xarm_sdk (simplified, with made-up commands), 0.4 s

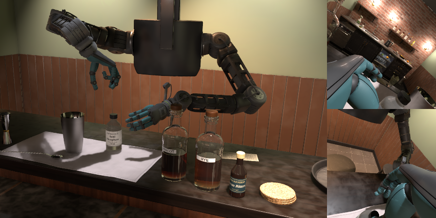R 521 -195 244, -1 -1 -100, -59 81 0, 46, tips 15 16 124, 24 78 125, 6 78 125, -10 40 66. L 528 -92 126, 9 -95 -30, -100 -9 -3, 90, tips 15 6 124, 21 -99 126, 4 -99 125, -12 -99 121. Base. Camera 1756 129 513, -96 -8 -27, -9 100 3
right.set_servo_cartesian([520.5, -195.1, 244.0, -180.0, -0.9, -143.7])
right.set_gripper_position(409)
right.move_thumb(14.6, 16.4, 124.0)
right.move_index(23.6, 77.5, 125.1)
right.move_middle(6.4, 77.7, 125.0)
right.move_ring(-9.8, 40.0, 66.1)
left.set_servo_cartesian([528.3, -92.1, 126.3, -173.4, -72.3, -91.2])
left.set_gripper_position(795)
left.move_thumb(14.7, 5.5, 124.5)
left.move_index(21.2, -99.3, 125.5)
left.move_middle(4.1, -99.2, 125.5)
left.move_ring(-12.5, -99.4, 121.4)
base.move(0.0, 0.0, 0.0)

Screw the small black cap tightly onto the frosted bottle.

right.set_servo_cartesian([520.6, -195.4, 244.1, -179.9, -0.9, -143.7])
right.set_gripper_position(412)
right.move_thumb(14.7, 16.2, 124.0)
right.move_index(23.6, 77.7, 125.1)
right.move_middle(6.4, 77.8, 125.0)
right.move_ring(-9.8, 40.8, 65.8)
left.set_servo_cartesian([527.9, -89.4, 133.1, -173.3, -72.3, -91.5])
left.set_gripper_position(790)
left.move_thumb(14.8, 5.4, 124.5)
left.move_index(21.1, -98.9, 125.4)
left.move_middle(4.2, -99.8, 125.2)
left.move_ring(-12.4, -99.2, 121.4)
base.move(0.0, -0.1, 0.0)
